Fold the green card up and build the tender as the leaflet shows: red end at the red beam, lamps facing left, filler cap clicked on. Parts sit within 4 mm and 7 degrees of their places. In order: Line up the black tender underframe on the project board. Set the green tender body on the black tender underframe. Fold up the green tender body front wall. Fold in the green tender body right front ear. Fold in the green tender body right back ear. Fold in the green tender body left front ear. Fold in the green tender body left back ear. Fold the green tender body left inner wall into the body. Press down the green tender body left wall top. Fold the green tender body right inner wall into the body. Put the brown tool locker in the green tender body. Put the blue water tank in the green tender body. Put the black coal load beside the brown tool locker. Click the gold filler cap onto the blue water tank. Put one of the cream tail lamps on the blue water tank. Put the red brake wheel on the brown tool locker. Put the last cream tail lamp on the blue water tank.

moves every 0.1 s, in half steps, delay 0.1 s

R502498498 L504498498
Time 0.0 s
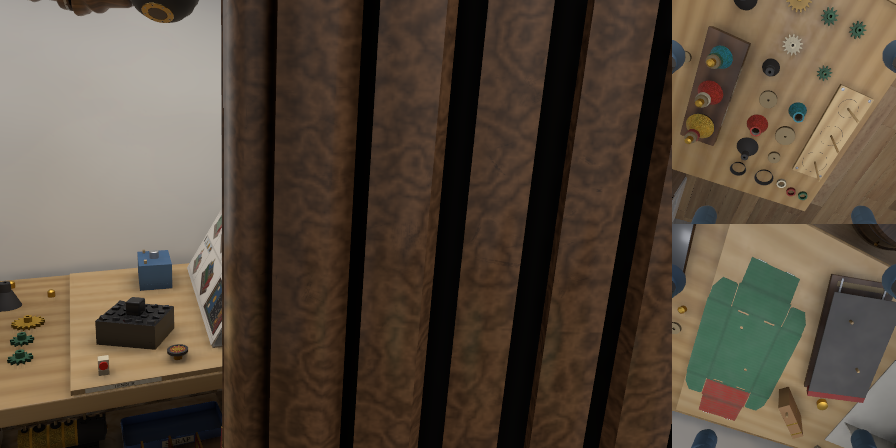C515 R562549546500600500400500493196t500390679i609500679m500609679r391500679e576513448 L336533473500600500600500507196t500610679i610500679m500390679r390500679e439470476

L502496498
L500496496
L498494494500500502500
L493492490498502504500
L491488489e493510490
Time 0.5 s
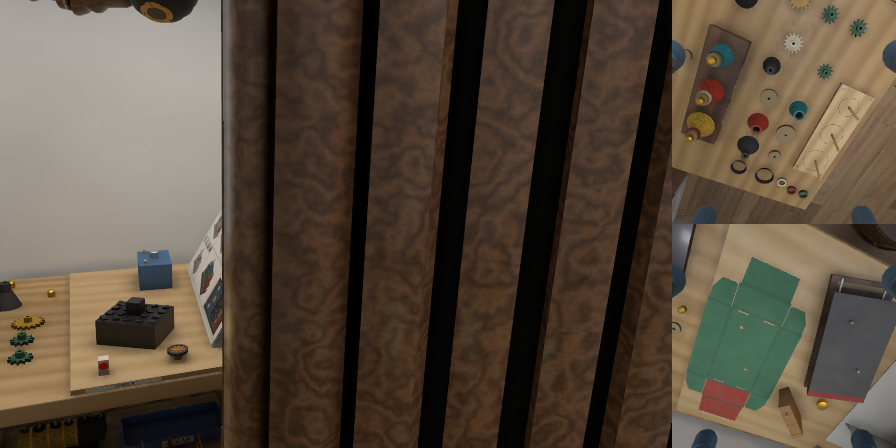C515 R562549546500600500400500493196t500390679i609500679m500609679r391500679e576513448 L334533472499600499600501506196t500610679i610500679m500390679r390500679e439470476

L487486487498502504500e489514487
L485486485498504506500e489514489
L483484485498504506500e489516487
L481480485496504506500e487518483
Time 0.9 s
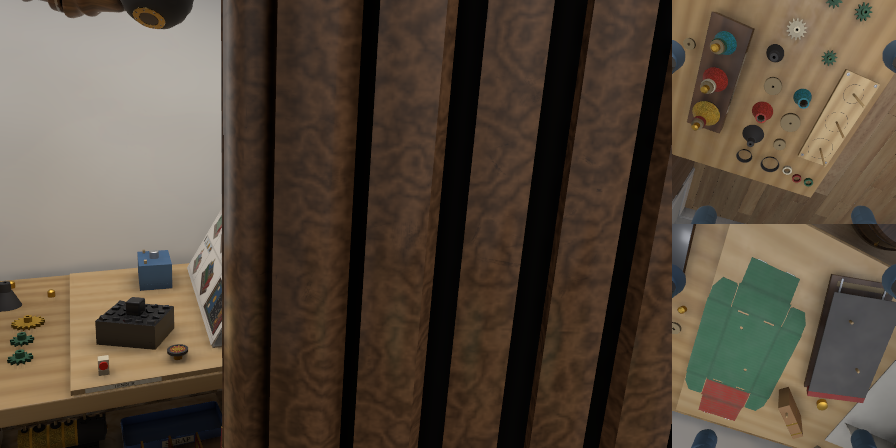C515 R562549546500600500400500493196t500390679i609500679m500609679r391500679e576513448 L330529469495600497600505504196t500610679i610500679m500390679r390500679e437474473

L481478483496504506500e485518481
L479480481497506508500e485520481
L479480481495508508500e484522479
L481478481495508508500e484526475
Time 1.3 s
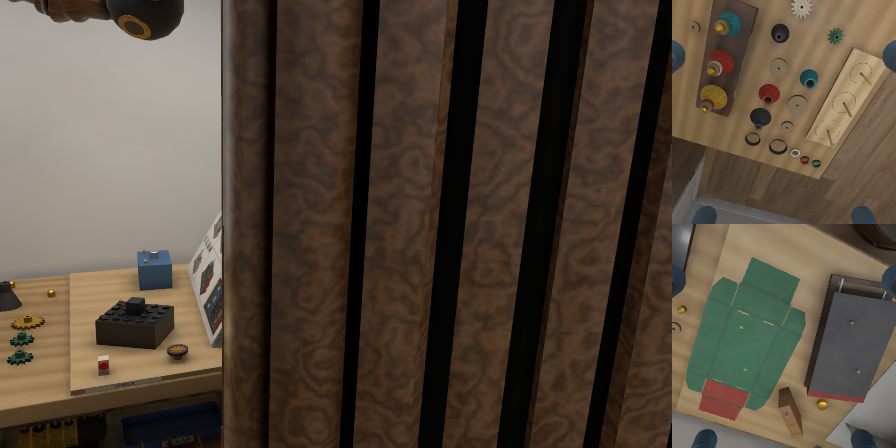C515 R562549546500600500400500493196t500390679i609500679m500609679r391500679e576513448 L325526466490599494599510499196t500610679i610500679m500390679r390500679e434478469

L481478481495510508500e484528471
L483480483493510509500e484528471
L485482485492512507500e486528469
L489484487490514507500e486530467
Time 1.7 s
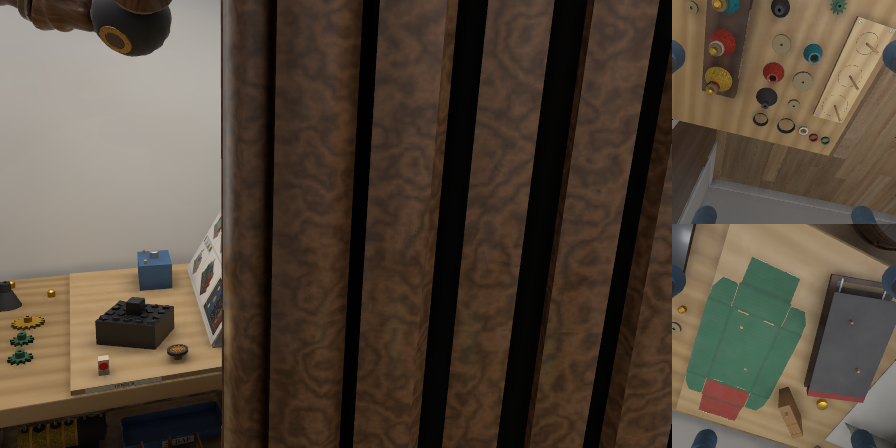C515 R562549546500600500400500493196t500390679i609500679m500609679r391500679e576513448 L320522463484598490598515490196t500610679i610500679m500390679r390500679e431485462

L491488489490514507500e487532463
L495492492490514505500e489534461
L502496494490516505500e491534461
L506502496488518503500e493534458
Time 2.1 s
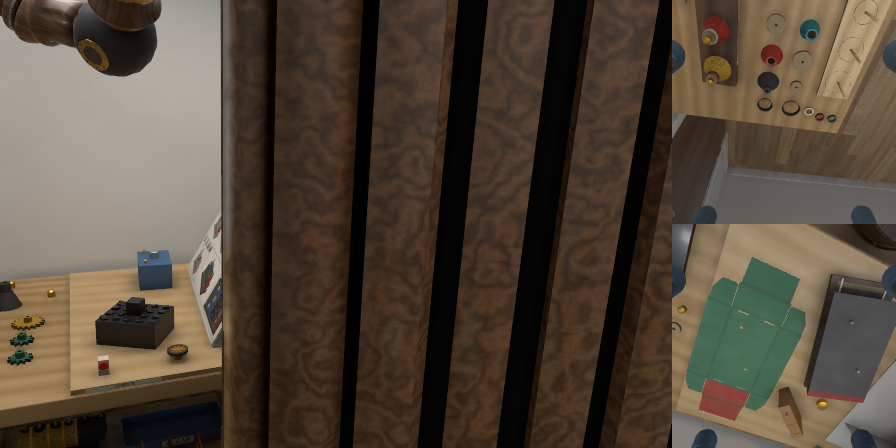C515 R562549546500600500400500493196t500390679i609500679m500609679r391500679e576513448 L319520461478596484596518478196t500610679i610500679m500390679r390500679e428493454

L512506497488520503500e495534458
L516512503488522501500e497534458
L521516511490522499500e497530458
L526516522492524499500e497526462
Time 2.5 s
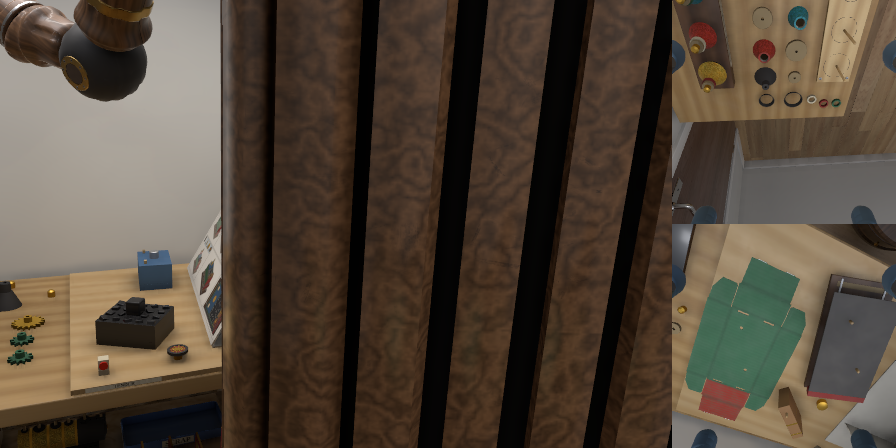C515 R562549546500600500400500493196t500390679i609500679m500609679r391500679e576513448 L321523462474594479591516461196t500610679i610500679m500390679r390500679e428500444

L529516536494526498500e498522468
L532512554496530498500e496516474
L535504572500532496500e493508482
L538496589504534498500e489500491
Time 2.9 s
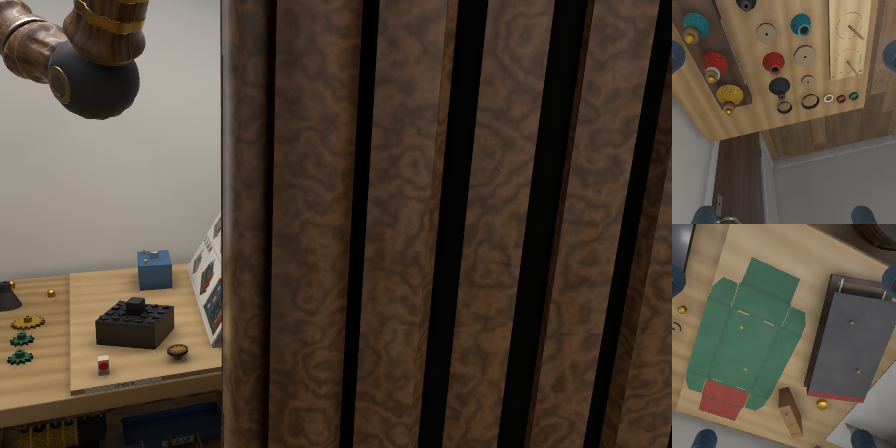C515 R562549546500600500400500493196t500390679i609500679m500609679r391500679e576513448 L328526474471594481580512441196t500610679i610500679m500390679r390500679e428505438

L541490603508538497500e488494497
L546484613510540497500e486490503
L554480616510540497500e482488507
L562482614510540495500e483486509
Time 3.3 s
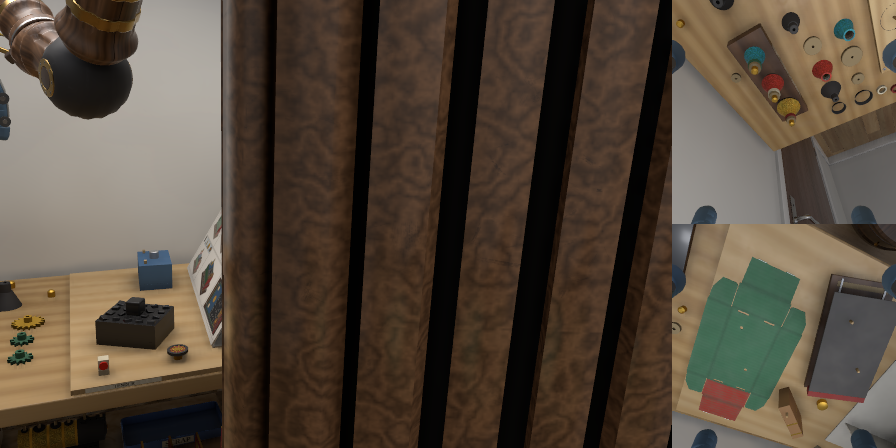C515 R562549546500600500400500493196t500390679i609500679m500609679r391500679e576513448 L340523502469595495557514419196t500610679i610500679m500390679r390500679e425504437

L570484607510542493500e482484507
L575488599508542493500e482484507
L581494588506540494500e482486505
L582500576503536492500e482486505
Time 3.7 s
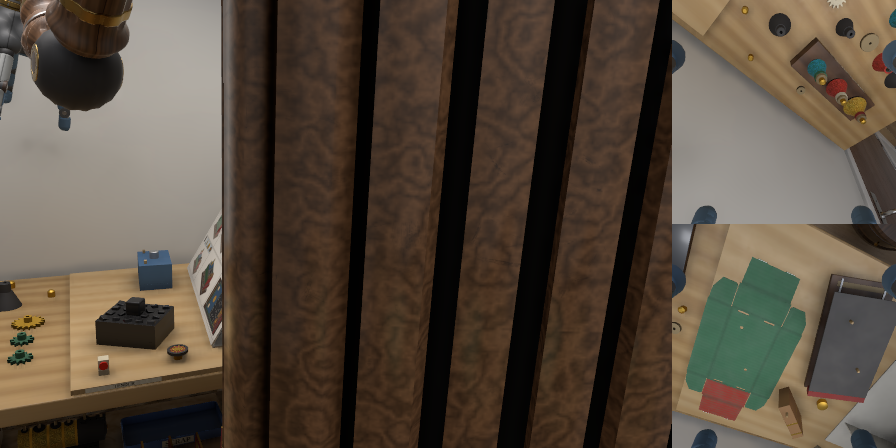C515 R562549546500600500400500493196t500390679i609500679m500609679r391500679e576513448 L354522522473596506533515407196t500610679i610500679m500390679r390500679e422501438

L579502563503534490500e480486503
L572504549501532490500e476486498
L563504534501528492500e473486494
L551504518501522492500e471486490
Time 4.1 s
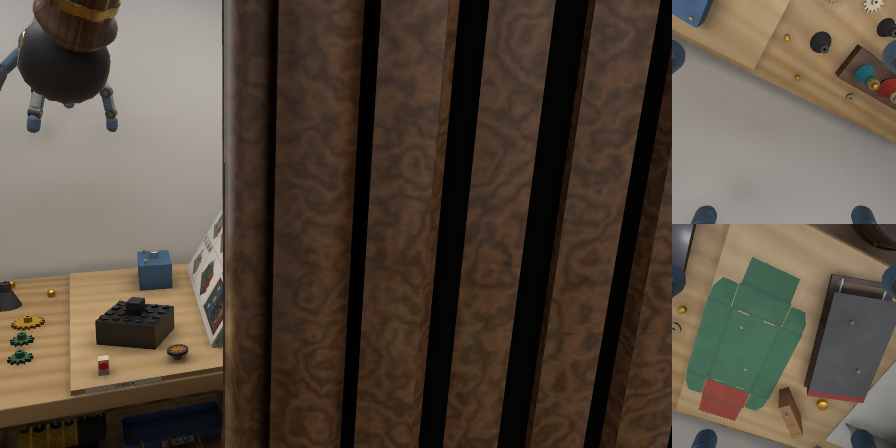C515 R562549546500600500400500493196t500390679i609500679m500609679r391500679e576513448 L370525533481598510511513401196t500610679i610500679m500390679r390500679e418499437

L538502505501516492500e467486484
L526502494500512494500e463484481
L517504485500510494500e462484479
L509506479499506492500e464486474
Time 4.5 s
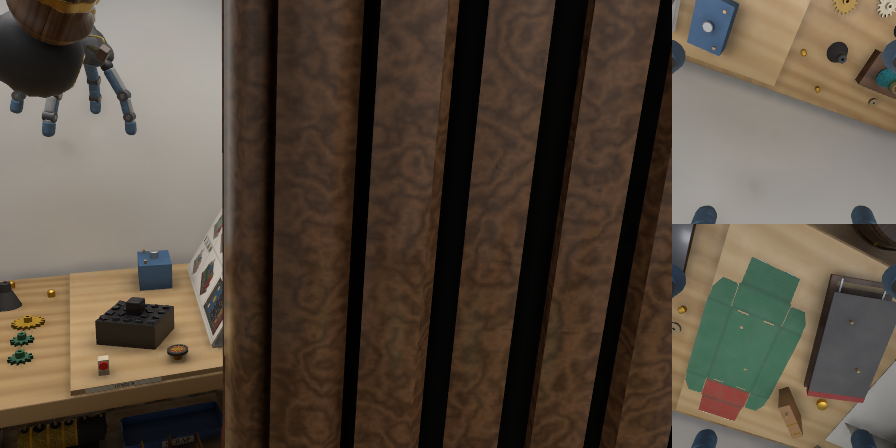C515 R562549546500600500400500493196t500390679i609500679m500609679r391500679e576513448 L377527532487599511501511401196t500610679i610500679m500390679r390500679e411497431

L504506476500504494500e464486474
L504506472498502494500e466486474
L506508468498502494500e470488476
L506512468496502494500e474490476
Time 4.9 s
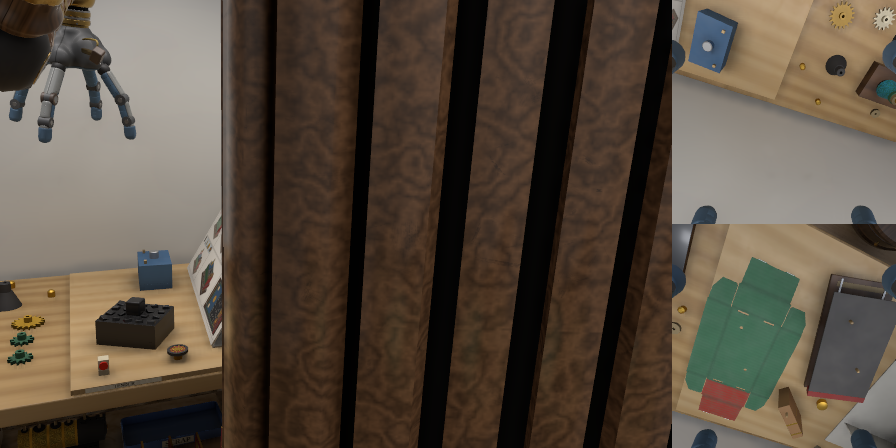C515 R562549546500600500400500493196t500390679i609500679m500609679r391500679e576513448 L378529527490599509499509400196t500610679i610500679m500390679r390500679e404496424

L506512468496500494500e474488478
L506512468496500494500e476488478
L506514468496500494500e480490479
L508516467496502494500e483492481
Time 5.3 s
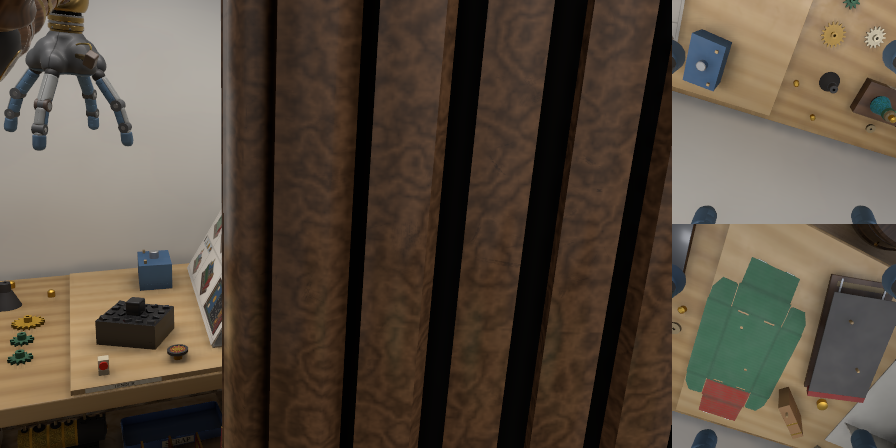C515 R562549546500600500400500493196t500390679i609500679m500609679r391500679e576513448 L379533520494600506500506400196t500610679i610500679m500390679r390500679e399495417

L508514469496502494500e483492483
L506512472496500494500e485490487
L506510473496498494500e487490489
L506508477496500496500e489492491
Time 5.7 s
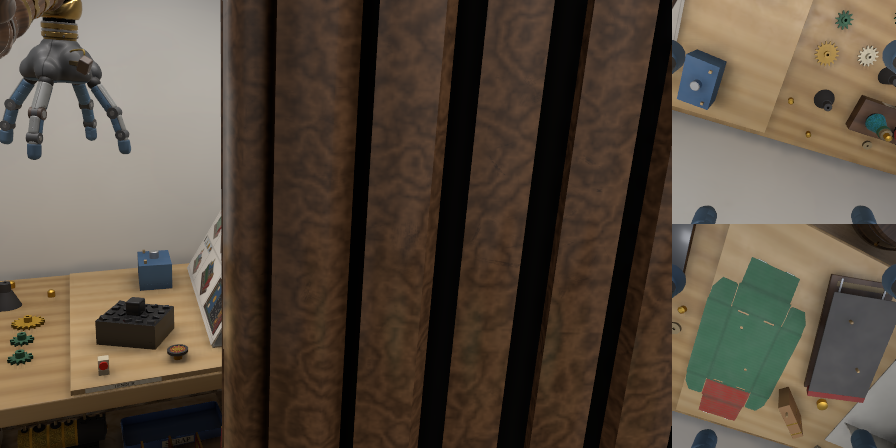C515 R562549546500600500400500493196t500390679i609500679m500609679r391500679e576513448 L380537514498600503500503400196t500610679i610500679m500390679r390500679e396494412

L507508479496500496500e489494493
L507506483e492494497
L505506486498500498500e496496498
L505502488498500498500e496496500
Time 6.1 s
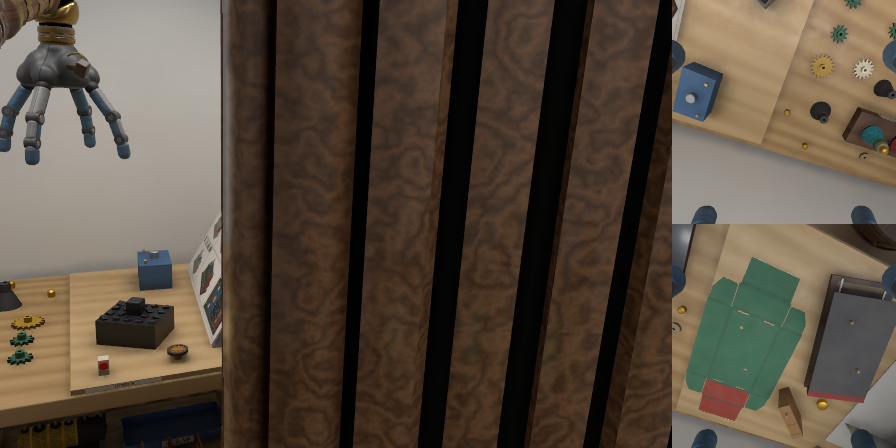C515 R562549546500600500400500493196t500390679i609500679m500609679r391500679e576513448 L381539511499600501500501400196t500610679i610500679m500390679r390500679e395493409

L505500492
hold
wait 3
L504496496
L506496496
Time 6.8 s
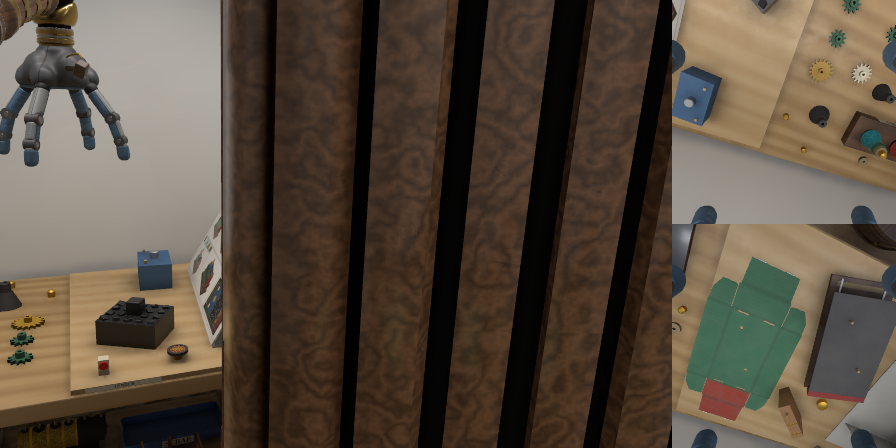C515 R562549546500600500400500493196t500390679i609500679m500609679r391500679e576513448 L381539510500600500500500400196t500610679i610500679m500390679r390500679e394493409

hold
hold
hold
B503496500
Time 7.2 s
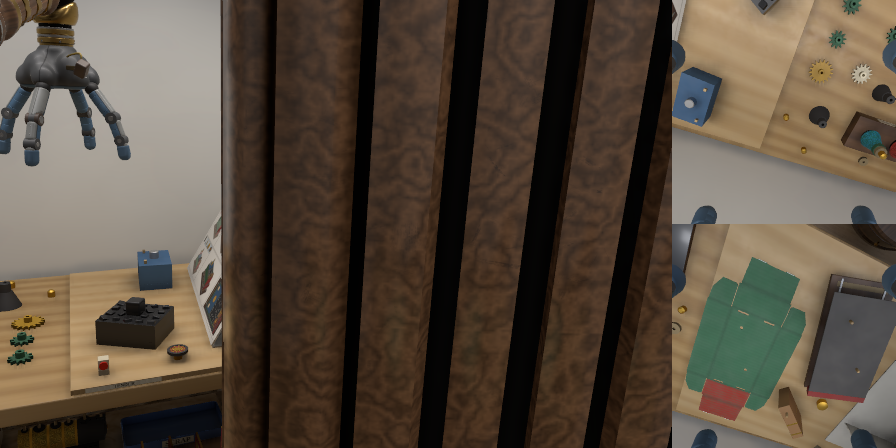C515 R562549546500600500400500493196t500390679i609500679m500609679r391500679e576513448 L382539510500600500500500400196t500610679i610500679m500390679r390500679e394493409

B509488500
B516477500
B523467501
B530459501
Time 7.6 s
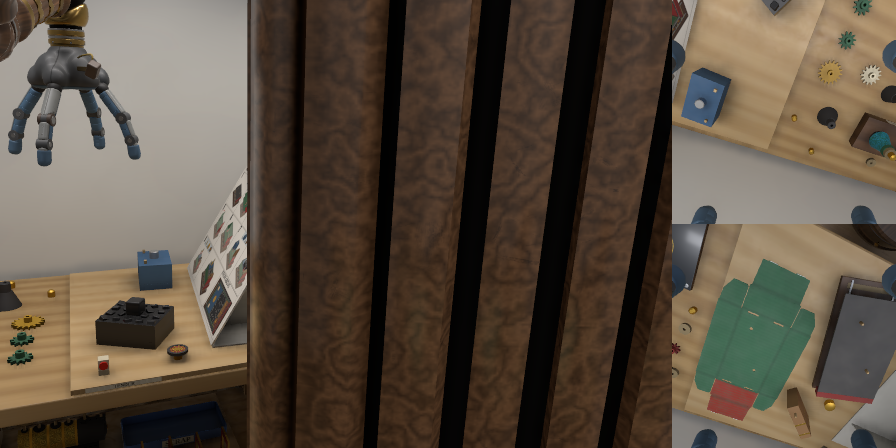C515 R572549555501600500400501493196t500390679i609500679m500609679r391500679e585513456 L391539518500600500500500400196t500610679i610500679m500390679r390500679e403493416

B534453500
B536450500
B535450500
B534453501
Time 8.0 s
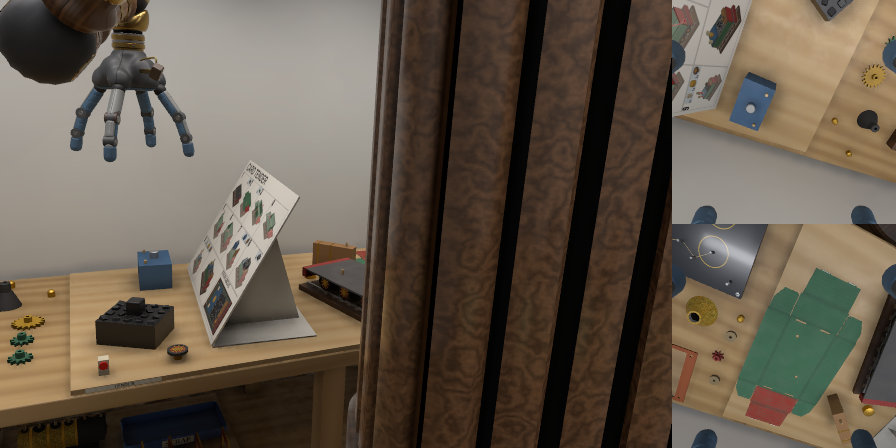C515 R591549571500600500400500493196t500390679i609500679m500609679r391500679e605513472 L411539534500600500500500400196t500610679i610500679m500390679r390500679e423493433

R497496492 B530458501
B525465500
B519474500
B512484500
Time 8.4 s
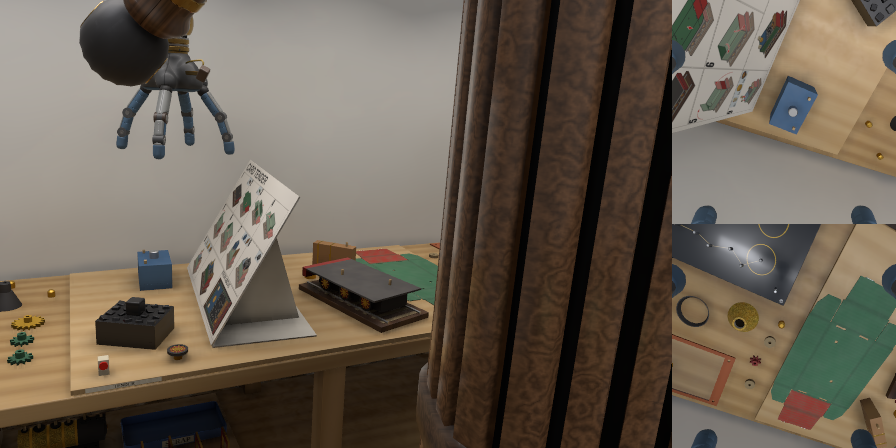C515 R606549583500600500400500493196t500390679i609500679m500609679r391500679e620513485 L426539546500600500500500400196t500610679i610500679m500390679r390500679e438494445

hold
hold
hold
hold
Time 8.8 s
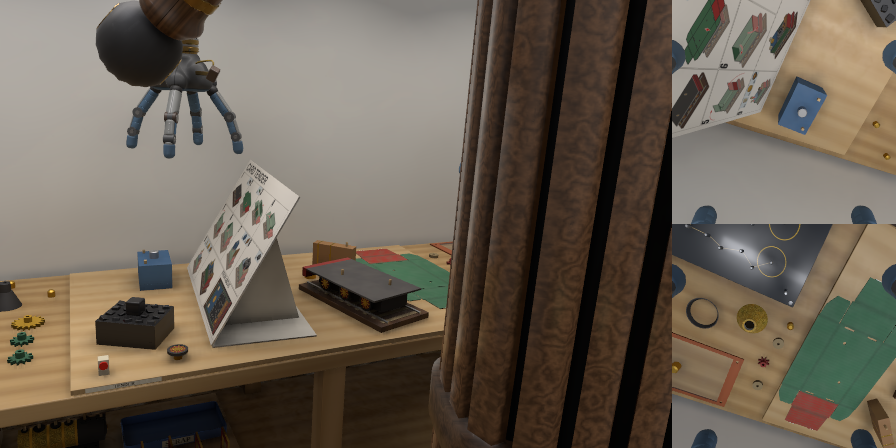C515 R606548583500600500400500493196t500390679i609500679m500609679r391500679e621513486 L425539546500600500500500400196t500610679i610500679m500390679r390500679e439494446

hold
hold
hold
hold
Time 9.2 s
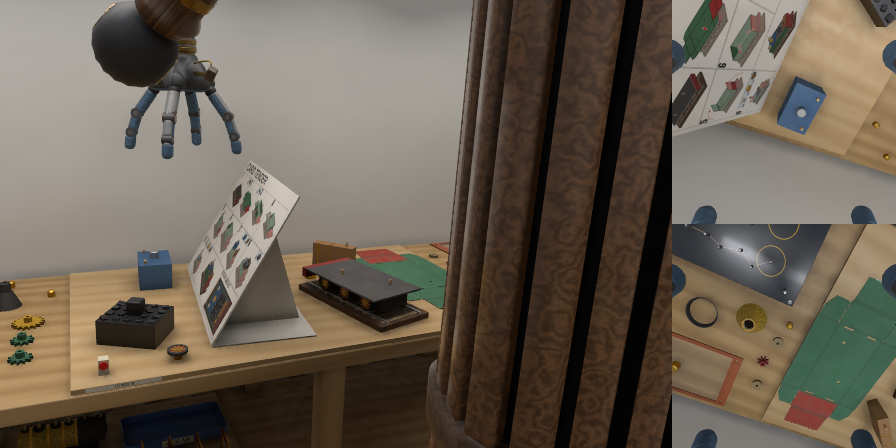C515 R607549584500600500400500493196t500390679i609500679m500609679r391500679e621513486 L427539547500600500500500400196t500610679i610500679m500390679r390500679e440493446

hold
hold
hold
hold
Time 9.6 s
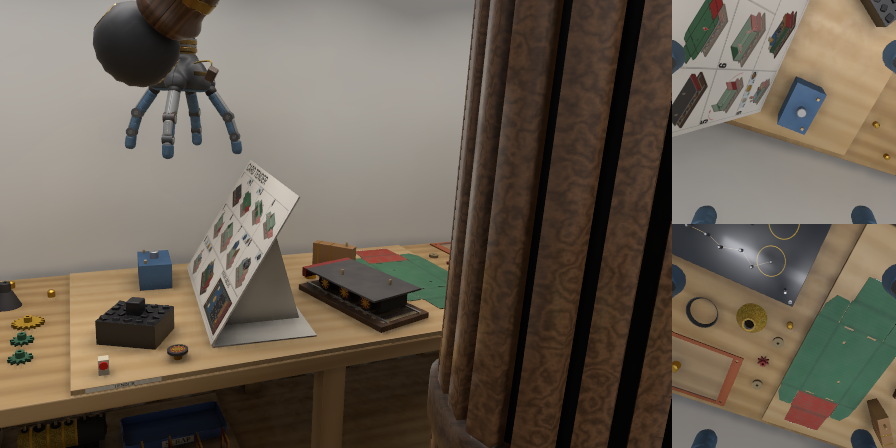C515 R606549584500600500400500493196t500390679i609500679m500609679r391500679e621513486 L426539547500600500500500400196t500610679i610500679m500390679r390500679e439493446

hold
R504498500e478498504
Re460498503
Re456498501 L502496498
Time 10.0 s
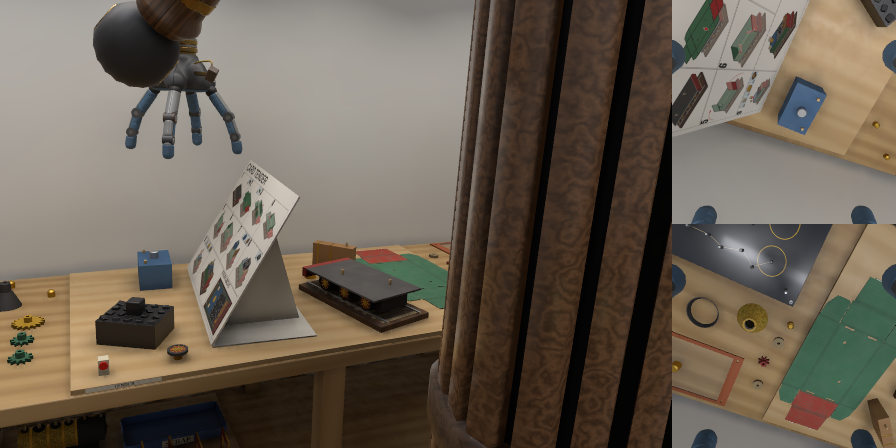C515 R607549584500600500400500493196t500390679i609500679m500609679r391500679e617513486 L426539547500600500500500400196t500610679i610500679m500390679r390500679e439494446

Re460496503
Re460496503
Re460496505 Le497504508
Re460498505 Le495506508
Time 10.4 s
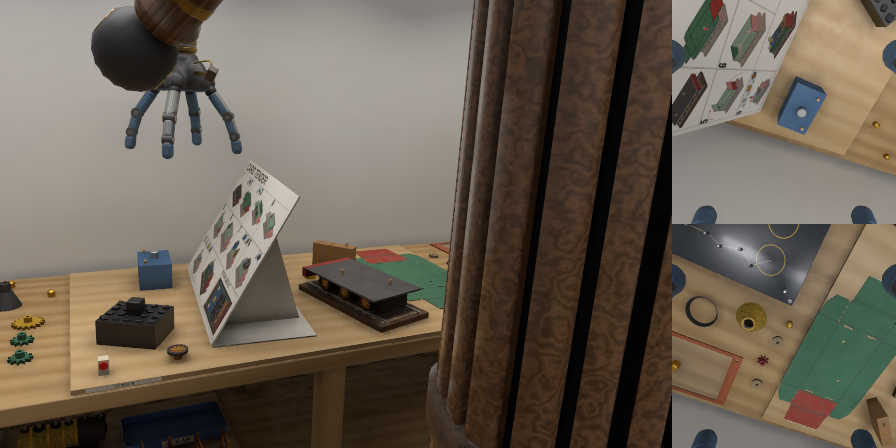C515 R606549584500600500400500493196t500390679i609500679m500609679r391500679e609513485 L426539547500600500500500400196t500610679i610500679m500390679r390500679e439495446

Re462498507 Le495506508
Re462498507 Le495508510
Re463498509 Le495508510
Re465498509 Le495508508
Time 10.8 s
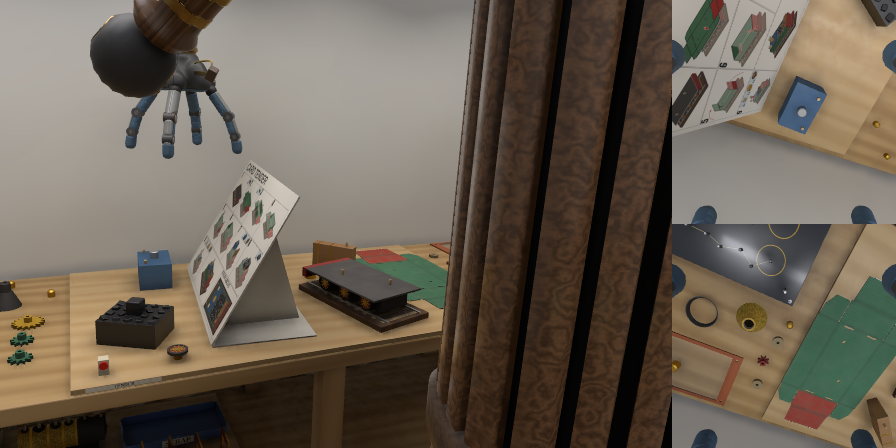C515 R606549584500600500400500493196t500390679i609500679m500609679r391500679e601514486 L426539547500600500500500400196t500610679i610500679m500390679r390500679e438498447

Re465496509 Le495508510
Re465496511 Le495510510
Re467498510 Le495510510
Re469498510 Le493510511
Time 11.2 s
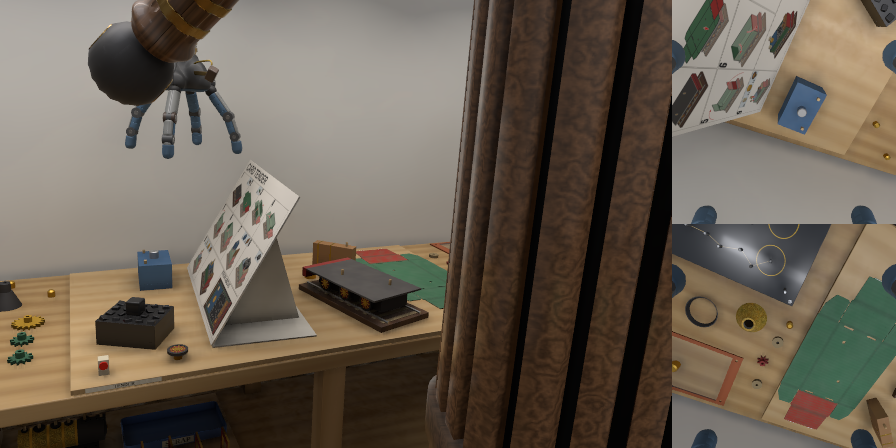C515 R606549584500600500400500493196t500390679i609500679m500609679r391500679e594514486 L426539547500600500500500400196t500610679i610500679m500390679r390500679e437501448

Re469498510 Le493510511
Re471498512 Le493512511
Re473498512 Le493512511
Re473498512 Le493512511
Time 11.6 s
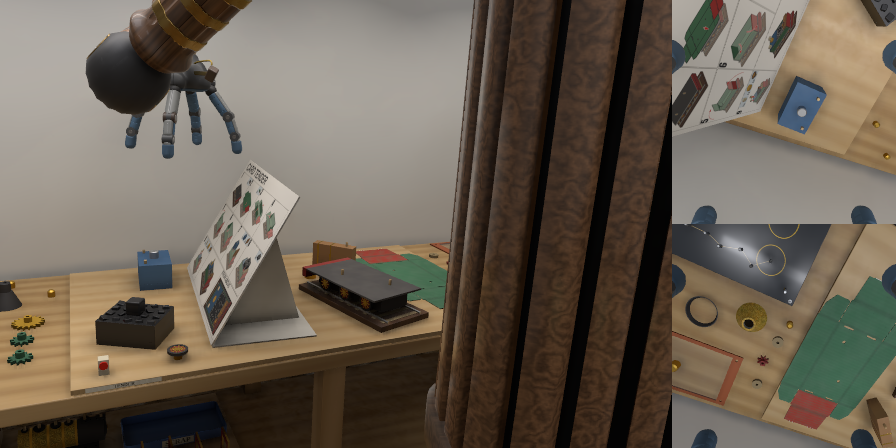C515 R606549584500600500400500493196t500390679i609500679m500609679r391500679e588515488 L426539547500600500500500400196t500610679i610500679m500390679r390500679e435504449

Re473498512 Le493510511
Re475498512 Le491508509
Re477498512 Le486502507
Re479498512 Le482500505
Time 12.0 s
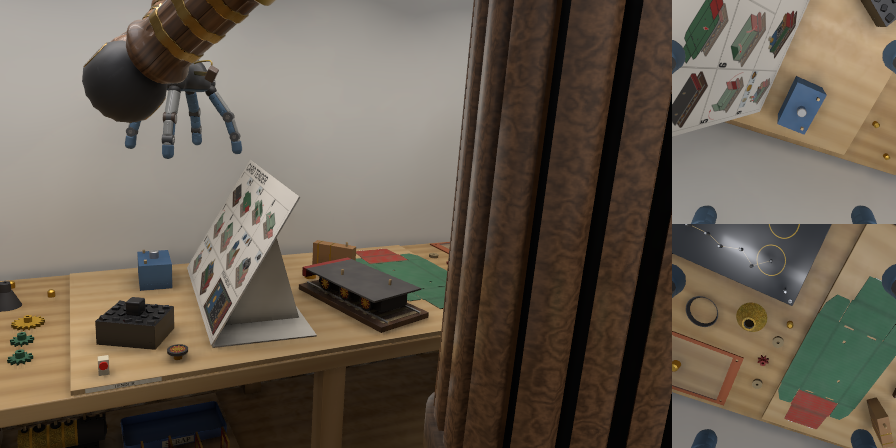C515 R606549584500600500400500493196t500390679i609500679m500609679r391500679e582515489 L426539547500600500500500400196t500610679i610500679m500390679r390500679e433506450

Re479498512 Le482500505
Re481500511 Le484500505
Re483498511 Le484500505
Re483498511 Le486498505
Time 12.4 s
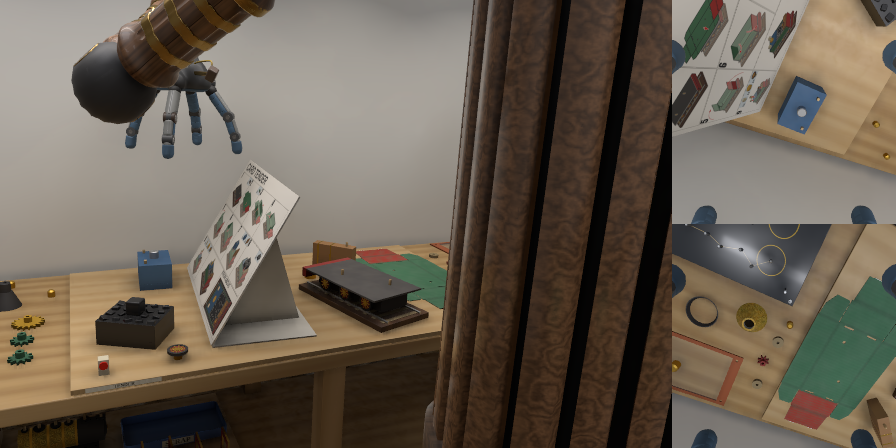C515 R606549584500600500400500493196t500390679i609500679m500609679r391500679e578516491 L426539547500600500500500400196t500610679i610500679m500390679r390500679e429506450

Re485498509 Le486498507
Re485500509 Le488500507
Re487500509 Le488500507
Re487498511 Le488500507
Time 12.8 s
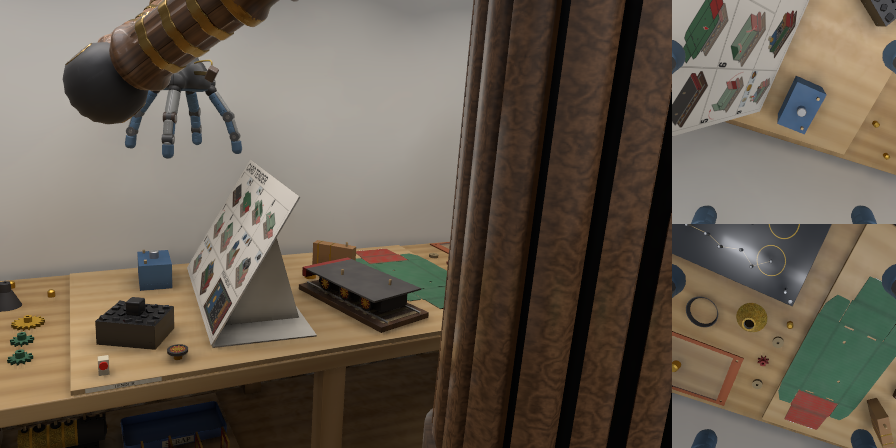C515 R606549584500600500400500493196t500390679i609500679m500609679r391500679e574516492 L426539547500600500500500400196t500610679i610500679m500390679r390500679e427507450

Re489498509 Le490500507
Re491498509 Le490500507
Re491498509 Le492500507
Re490500507 Le492500507
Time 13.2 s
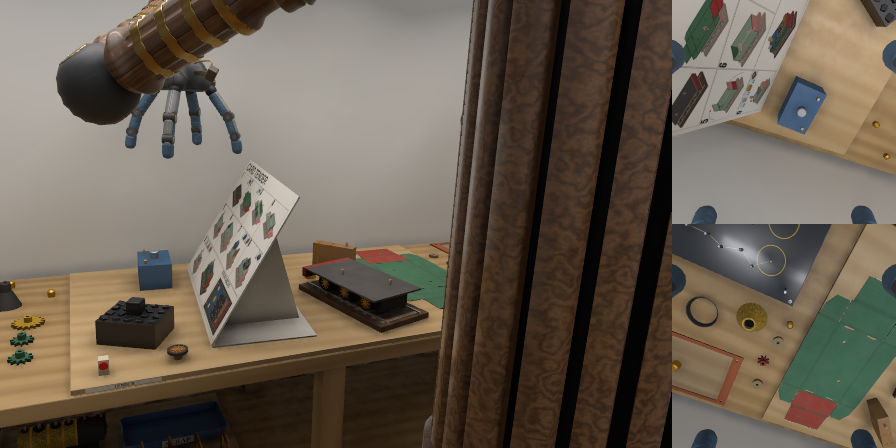C515 R606549584500600500400500493196t500390679i609500679m500609679r391500679e572517493 L426539547500600500500500400196t500610679i610500679m500390679r390500679e425507450

hold
Re494498506 Le494500506
hold
Re494500506 Le494500506
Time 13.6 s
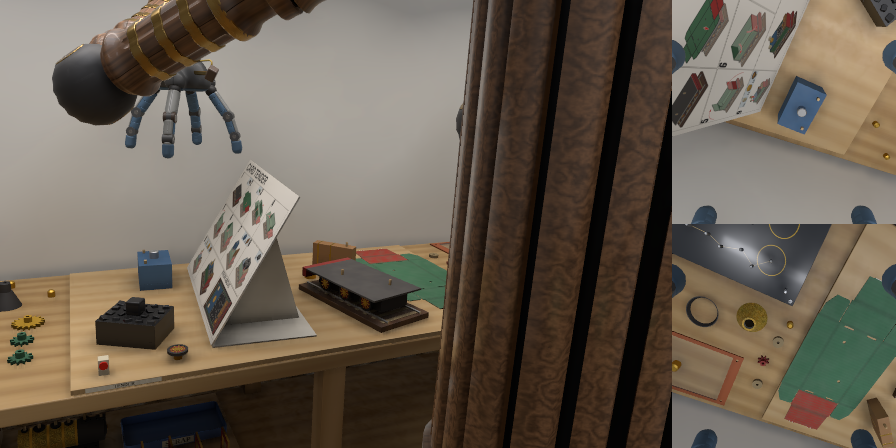C515 R606549584500600500400500493196t500390679i609500679m500609679r391500679e570517494 L426539547500600500500500400196t500610679i610500679m500390679r390500679e423507450

hold
hold
Re496498504 Le498498506
hold
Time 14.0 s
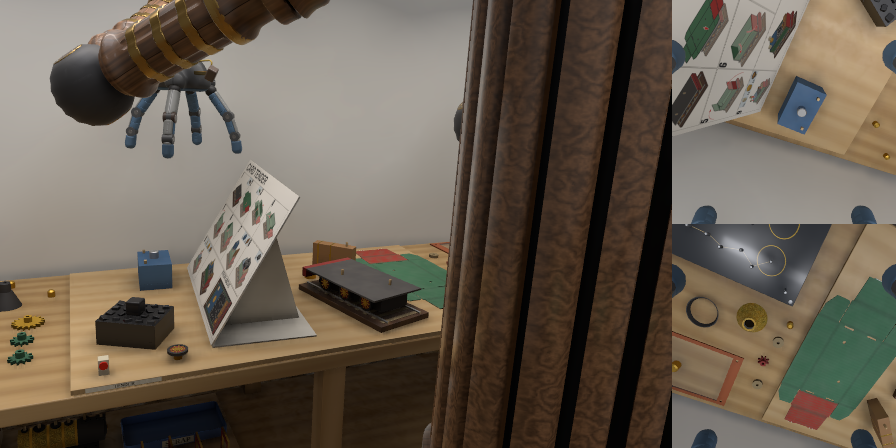C515 R606549584500600500400500493196t500390679i609500679m500609679r391500679e569517494 L426539547500600500500500400196t500610679i610500679m500390679r390500679e422507450

R502500498
hold
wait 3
Ri506500498r494500498
Ri516500493r484500493
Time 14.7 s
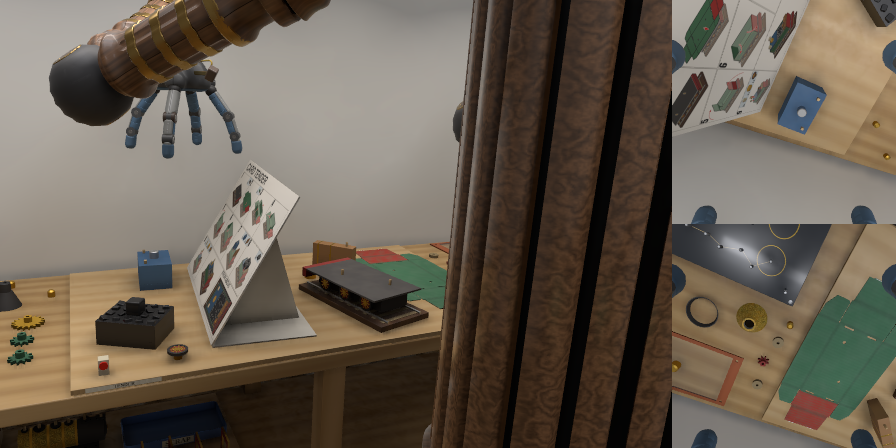C515 R606549584500600500400500493196t500390679i610500679m500609679r390500679e569517494 L426539547500600500500500400196t500610679i610500679m500390679r390500679e422507450

Ri524500488r476500488
Ri529500482r471500482
Ri519500487r481500487
Ri513500490r487500490
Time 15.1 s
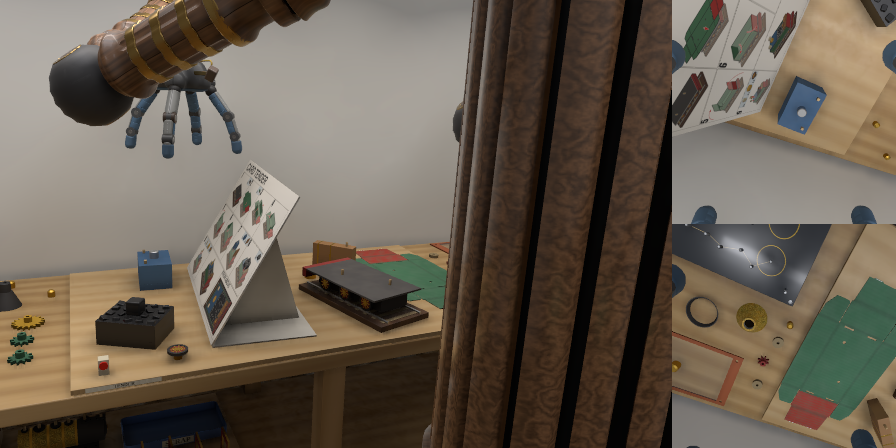C515 R606549584500600500400500493196t500390679i637500665m500609679r363500665e569517494 L426539547500600500500500400196t500610679i610500679m500390679r390500679e422507450

Ri506500495r494500495
hold
R500500496t500503500m500498500
R487506487500496500500t500508500m500492500e481492489
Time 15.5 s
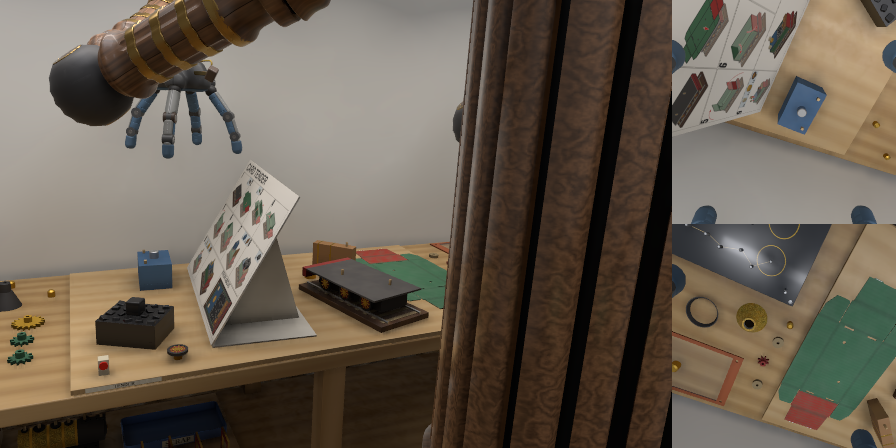C515 R606549584500600500400500493196t500390679i646500658m500609679r354500658e569517494 L426539547500600500500500400196t500610679i610500679m500390679r390500679e422507450

R468514478500492500500t500512500m500488500e462484473
R447522466500488500500t500511500m500489500e443472454
R433530457500486500500t500508500m500489500e430462441
R422534451500484500500t500505500m500491500e425454433
